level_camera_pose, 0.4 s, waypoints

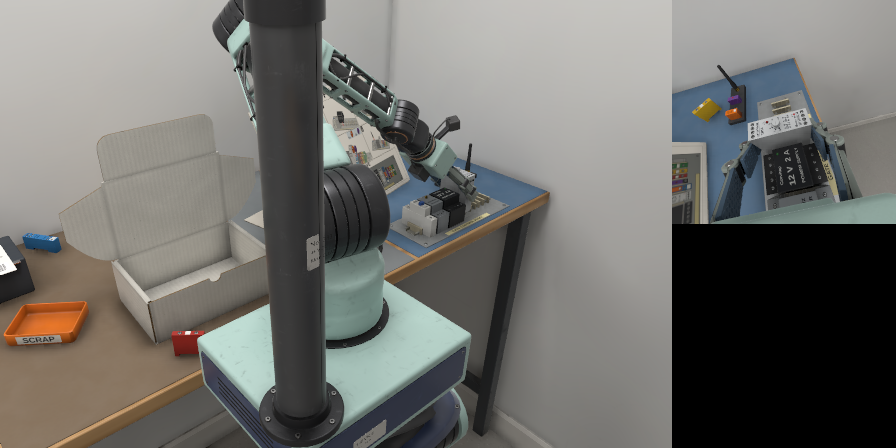R 275 546 1148, 54 70 45, 64 0 -77, 74. Base. Camera 617, 0 49 87, 100 0 0
R569637537554570545564500423074 B500500500

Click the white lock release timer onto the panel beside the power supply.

R569640537554570545564500423063
